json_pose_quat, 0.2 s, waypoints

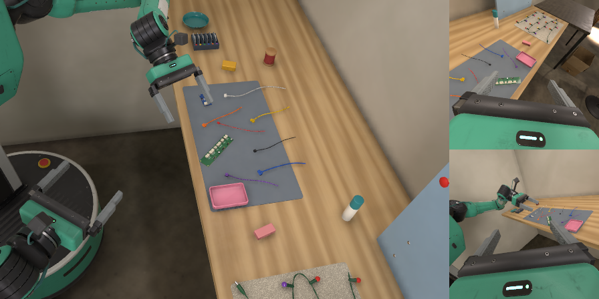R 540 -27 198, -13 99 -7, 98 11 -14, 110. L 552 289 147, 78 -28 -55, -31 -95 4, 110. Camera 921 -278 870, -25 56 -79, 84 53 10
{"right": {"position": [0.540, -0.027, 0.198], "rotation": [0.541, -0.521, -0.514, -0.414], "gripper": 0.110}, "left": {"position": [0.552, 0.289, 0.147], "rotation": [0.091, 0.871, -0.131, 0.464], "gripper": 0.110}}

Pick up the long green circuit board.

{"right": {"position": [0.539, -0.028, 0.198]}, "left": {"position": [0.545, 0.317, 0.106], "rotation": [0.058, 0.898, -0.099, 0.426]}}
